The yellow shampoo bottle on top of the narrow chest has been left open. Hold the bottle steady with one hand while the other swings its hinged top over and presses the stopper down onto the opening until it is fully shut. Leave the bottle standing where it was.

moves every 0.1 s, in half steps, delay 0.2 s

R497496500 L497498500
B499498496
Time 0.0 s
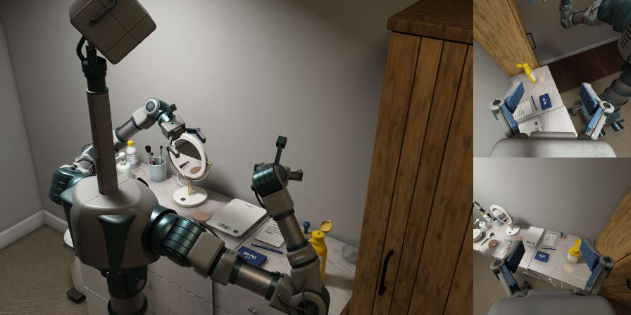C530 R535687567522539590596506474096e548732483 L465705634562536430422521441096e369734662

B497493485
L498496497 B495487470
B492481456
B490476444
B488472435
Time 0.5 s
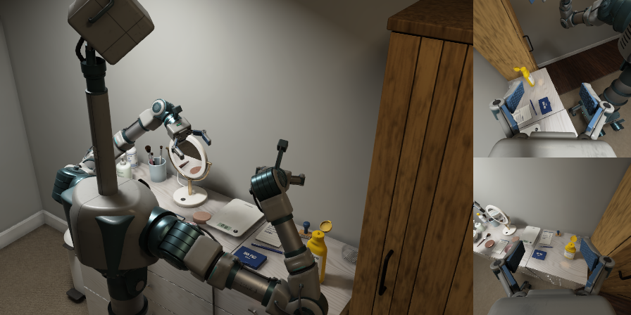C530 R537686558528539588595505468096e546732474 L471705629558535426419521446096e376734662

B487470430
B486470429
B487472431
R491496501 B488474436
B490478445
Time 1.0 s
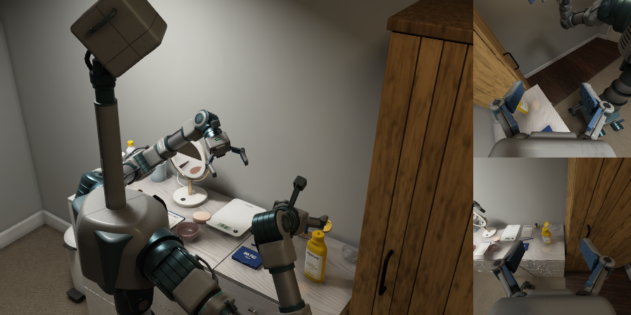C530 R547687511548539578584506445096e534733432 L501705596537536415407521468096e414734654

B492483457
B495488471
B498494486
hold
hold
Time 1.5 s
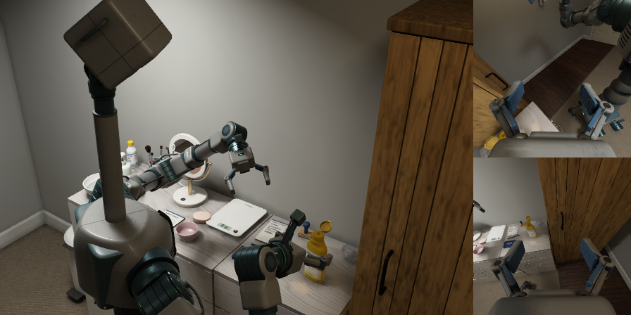C530 R545687481561539569573506432096e518731401 L514705572523536410404521484096e440734643

hold
hold
hold
hold
hold
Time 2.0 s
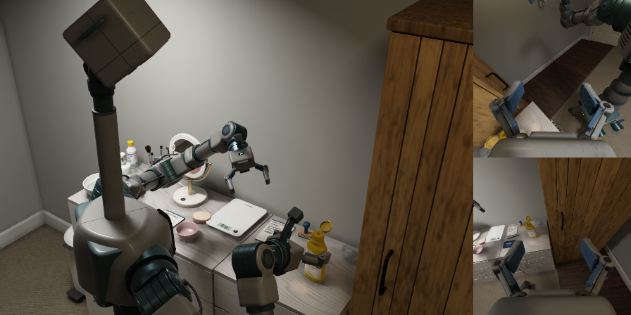C530 R545687482561539569573505432096e517731400 L513705574523536409404521484096e441734642

hold
hold
R508508521500498500500 L506506513501496502460
R521522544499494498500 L518514526500492503460
R530536564499492498500 L530522540501488504460
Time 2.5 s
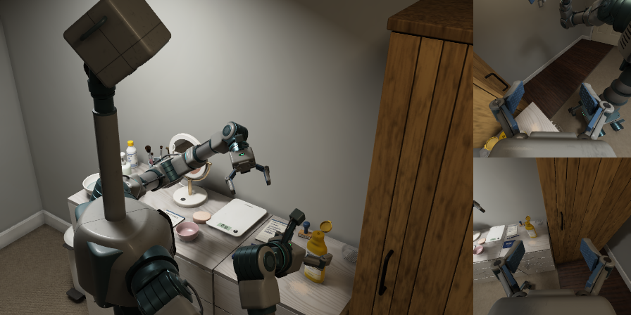C530 R546687482561539569574506432096e517732401 L514705573523536410404521484096e441734642

R532548578499490498500 L538526547502484506460
R527554581499490498500 L539528549502482506460
R519558579499492498500 L538530547502482506460
R512562580499492498500 L538530544503484505500
R504566580499490498500 L539530546503484505500
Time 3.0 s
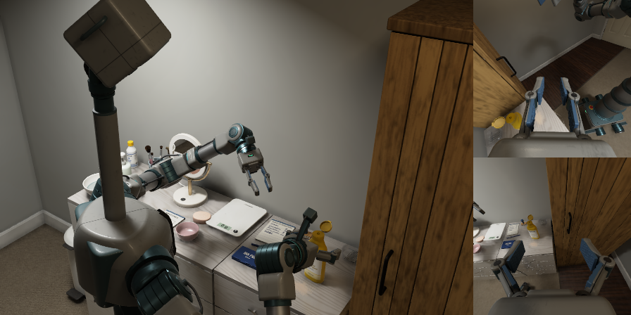C530 R554700500555540573578504438096e519732402 L524713584533538414406516471021e440735642

R498568577500490497500 L541530545502482506500
R491570575500490497500 L540532543502482506500
R485572574499490498500 L537532542502482506500
R485572574499490498500 L538532544503482505500
R490572573500490500500 L540534543503482505500
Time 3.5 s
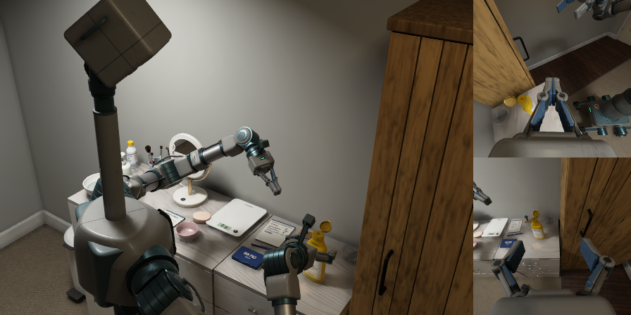C530 R556719521550540577583503445096e525743414 L535722596543542420410511457000e441735642

R495572574500490500500 L540534540502482506500
R500572573499490498500 L539536539502482506500
R503572574499490498500 L538538537503484505500
R507572573499490498500 L538540537503484505500
R509574572499492498500 L538540534502482506500
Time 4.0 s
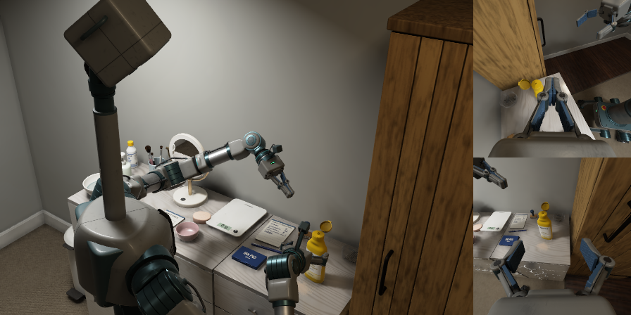C530 R556740541542541581588501453096e525758429 L547732607552546428417507444000e444736640

R509574569499492498500 L539542531502482506500
R511574568499490498500 L538544530502482506500
R513576567 L538546527503482505500
R513578564500496500500 L539548524503482505500
R512578562e489522551 L537550518502482506500
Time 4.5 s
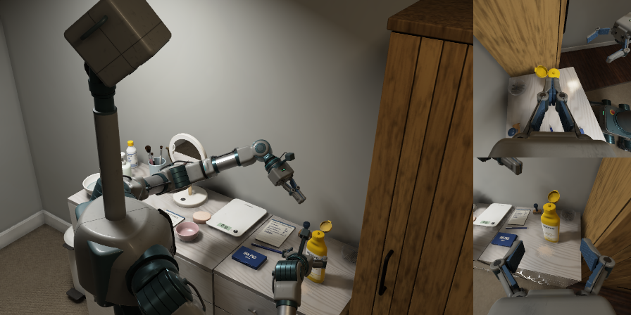C530 R559761561536542583592500461096e522768443 L558745617560550438427503432000e448737637

R514580561e491518553 L534552513503482508500
R516582557 L532556507505482507500
R515580550 L529556504503482505500
R512566538 L522546497501486504500
R508548526 L513530494501490502500e510504490
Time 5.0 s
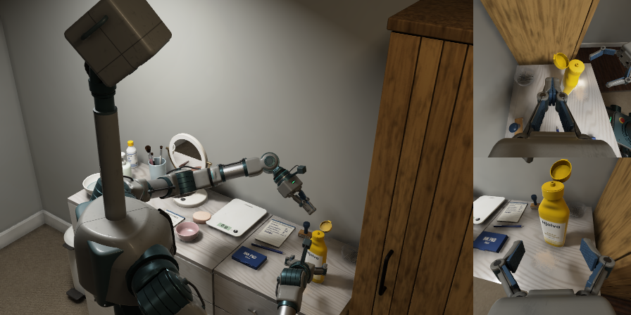C530 R564784577534542584592500462096e519774457 L568760621565556449438501422000e454740633

R504524512 L504514492501494502500
hold
hold
hold
hold
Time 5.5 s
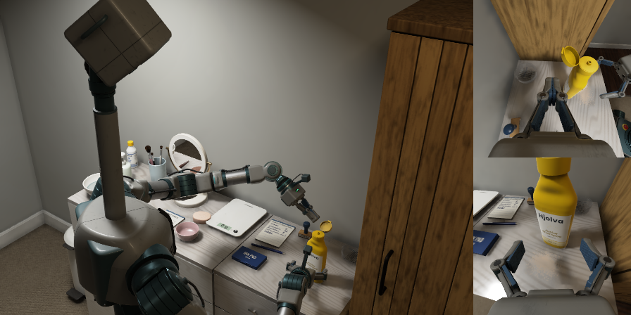C530 R565793582535542584592500462096e516776463 L571767621567557453443500418000e455741631

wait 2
R499492496 L497494495
L498492494
hold
L498496497
hold
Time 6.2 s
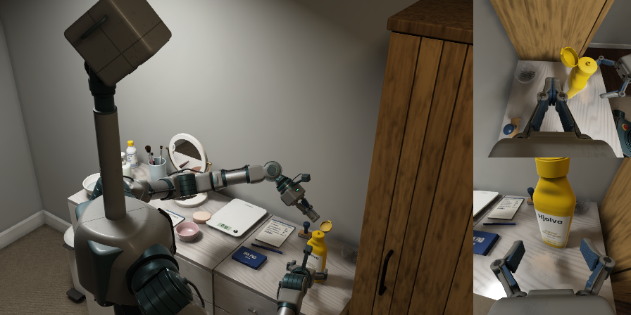C530 R565792582535542584592500462096e517776463 L571766621567557453443500418000e455741631

R501500504 L498498494
R513510525500502500500 L507506483
R523520547 L515514472
R528526558500502500500 L520520469
R530524560 L524522471502500499500
R520516547 L527524472
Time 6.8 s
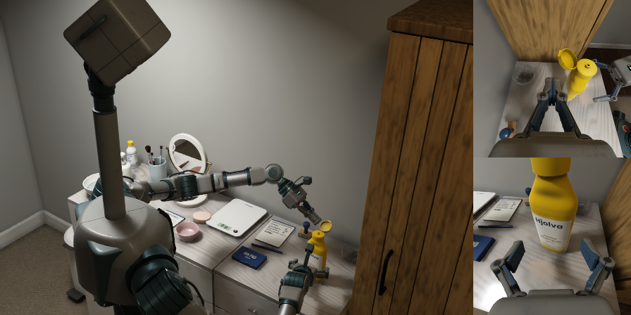C530 R568795588535542583592500461096e517775469 L572768618567557453443500418000e457742630

R512508531500502500471 L526522474
R505502514 L520514479
L514506485
L506502491
hold
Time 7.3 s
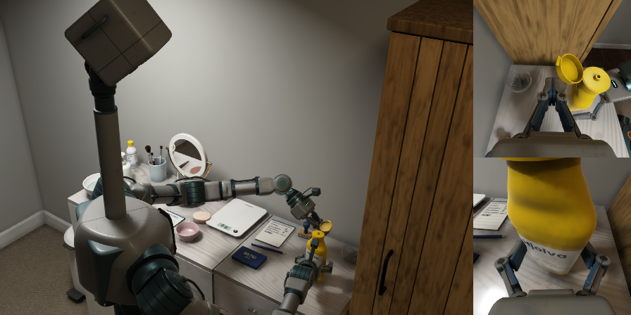C530 R574800599536542583592500460083e519772482 L579775611567557453443500418000e463744623

R499496498
hold
hold
hold
L499464498
L499432496501500502500
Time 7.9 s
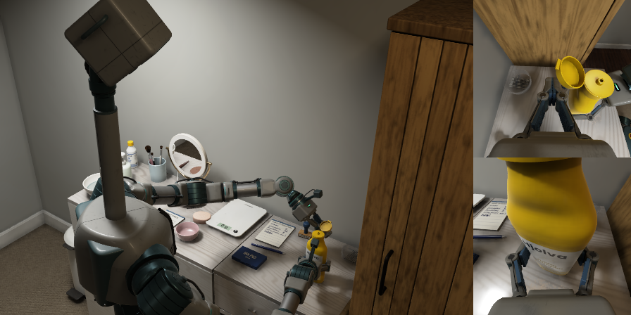C530 R574800599536542583592500460072e518772482 L580776611568557453443500418000e465744622

L496424491
L487434485
L478446476
L470460467e482492523
L465476464
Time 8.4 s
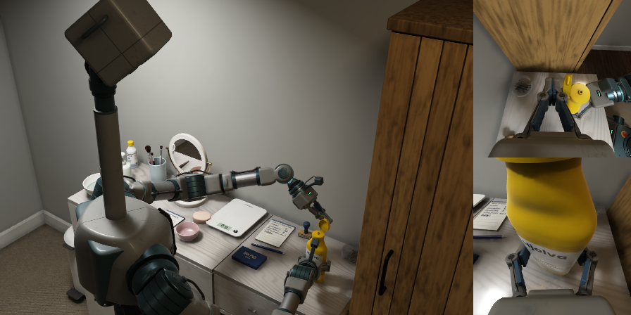C530 R574800599536542583592500460072e518772482 L579760609567558454443501418000e464739626

L463486465
L466498465
L470508467498502501500
L480514478
L491516491
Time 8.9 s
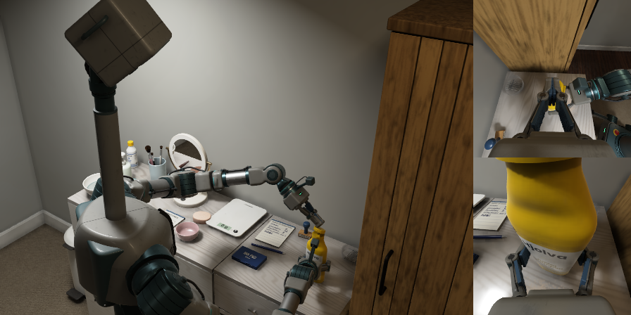C530 R574800599536542583592500460072e519772482 L570757600567558454443501418000e456740632

L498514497
L499510496
L498508497500500500500
hold
hold
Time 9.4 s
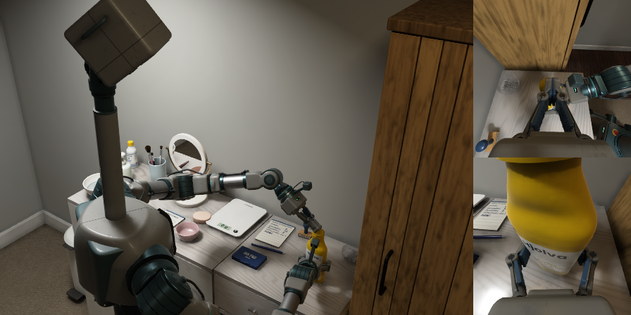C530 R574800599536542583592500460072e519772482 L569760598567557453443500418000e454742632

hold
L499492496
R498496497500500500524 L496474498
L486454505
R496496491 L474444516
R487490475 L462444522
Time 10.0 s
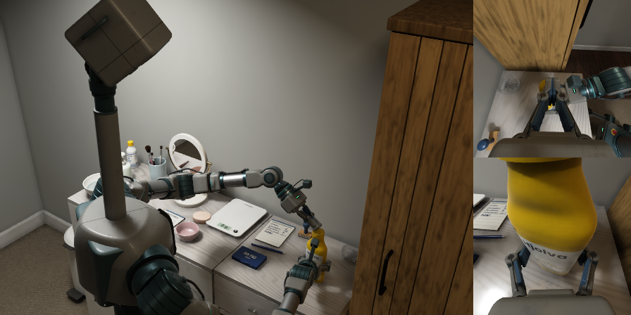C530 R574800599536543583592500460078e519772482 L568757598567558453443500418000e454741632

R479482456 L455454526e469478526
R471476437 L460466523
R466472424e496514420 L468476517
R470476429e497510426 L483486507
R475480444
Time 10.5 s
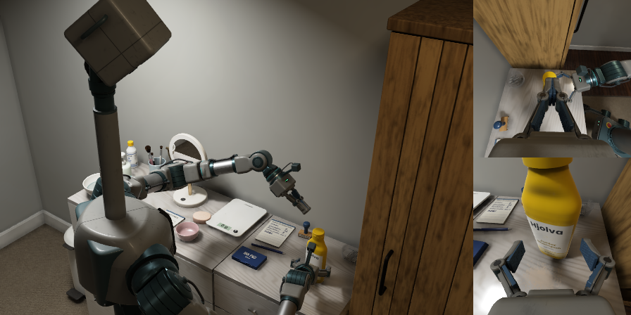C530 R569797588537543583591500460096e517775473 L559746605567558453443500418000e447736639

R487488470
R496494491
hold
hold
hold
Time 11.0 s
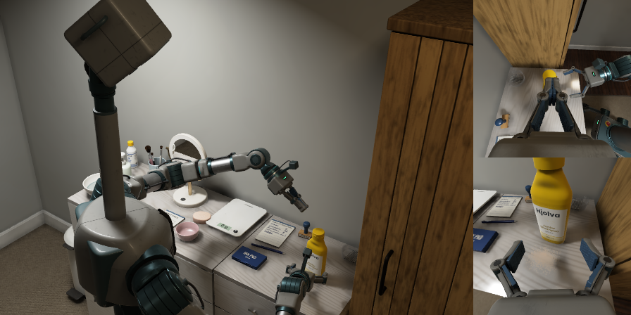C530 R565793579536542583592500460096e515777460 L557745606567558453443500418000e445736640

hold
hold
hold
hold
hold
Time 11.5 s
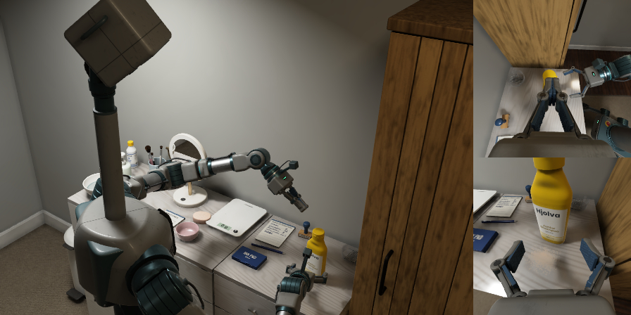C530 R565793579536542583592500460096e515777460 L557745606567558453443500418000e445736640

hold
hold
hold
hold
hold
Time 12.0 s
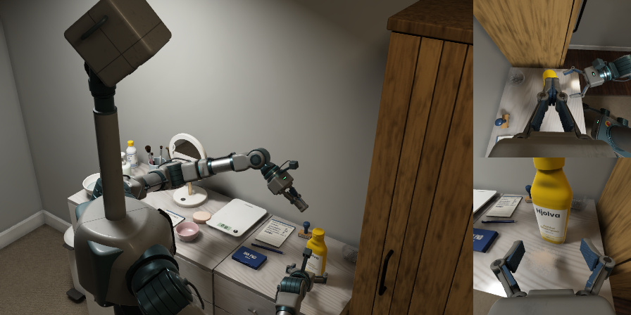C530 R565793579536542583592500460096e515777460 L557745606567558453443500418000e445736640

done
